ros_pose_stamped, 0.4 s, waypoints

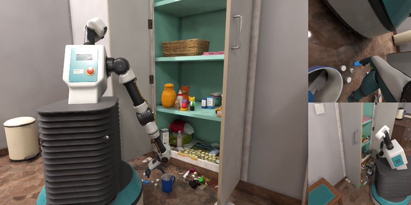R 260 -387 78, 35 -19 -92, 2 98 -20, 96, tips 15 -12 123, 24 106 124, 7 106 125, -10 40 66, -21 39 59. Camera -1030 -253 860, 98 -10 -19, -11 -99 -2
pose: {position: {x: 0.2603, y: -0.3874, z: 0.0777}, orientation: {x: -0.009, y: 0.979, z: -0.099, w: 0.178}}
gripper: {position: 0.0960}
thumb: {thumb_x: 0.0148, thumb_y: -0.0122, thumb_z: 0.1229}
index: {index_x: 0.0236, index_y: 0.1060, index_z: 0.1242}
middle: {middle_x: 0.0065, middle_y: 0.1061, middle_z: 0.1252}
ring: {ring_x: -0.0095, ring_y: 0.0403, ring_z: 0.0655}
little: {little_x: -0.0212, little_y: 0.0392, little_z: 0.0594}

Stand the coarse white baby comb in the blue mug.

pose: {position: {x: 0.2804, y: -0.3877, z: 0.0850}, orientation: {x: 0.173, y: 0.956, z: -0.114, w: 0.208}}
gripper: {position: 0.0644}
thumb: {thumb_x: 0.0150, thumb_y: 0.0105, thumb_z: 0.1243}
index: {index_x: 0.0235, index_y: 0.0871, index_z: 0.1255}
middle: {middle_x: 0.0065, middle_y: 0.0866, middle_z: 0.1252}
ring: {ring_x: -0.0096, ring_y: 0.0392, ring_z: 0.0641}
little: {little_x: -0.0210, little_y: 0.0393, little_z: 0.0594}
